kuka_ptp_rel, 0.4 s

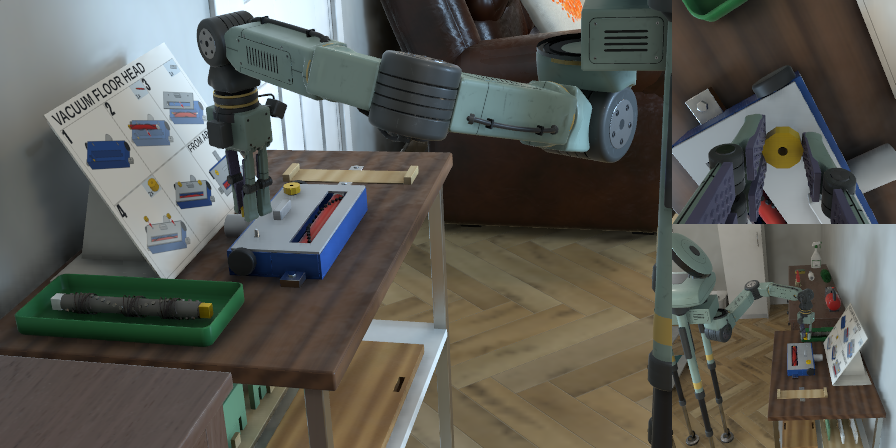R joints -65 109 84 102 -110 -92 -99, 703 96 106, 0 0 -100, 87 -49 0, 25. Torso joints 550. Base. Camera 123 1524 696, 28 -88 -38, -96 -27 -8

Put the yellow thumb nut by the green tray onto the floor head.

PTP_REL {A1 1.66, A2 -0.66, A3 0.99, A4 1.09, A5 1.04, A6 0.92, A7 -32.91}
GRIP(0.3)
